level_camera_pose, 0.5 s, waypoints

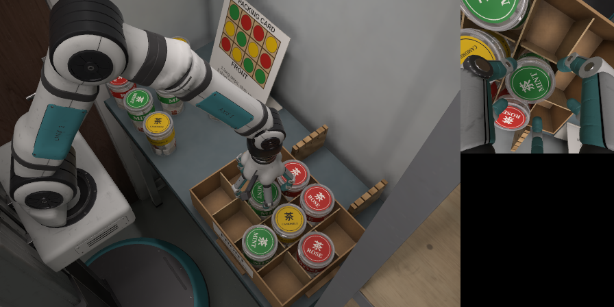R 58 978 503, 0 100 0, -18 0 98, 98, tips 0 -57 147, 54 -17 147, 34 46 147, -34 46 146, -54 -18 146. Base. Camera 1155, -2 85 52, 100 2 0
R515744376500600500482500598098t500500500i500500500m500500500r500500500l500500500 B500500500

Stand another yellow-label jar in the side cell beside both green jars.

R479741404500600500472500596099t500499500i501500500m501501500r499501500l499500500
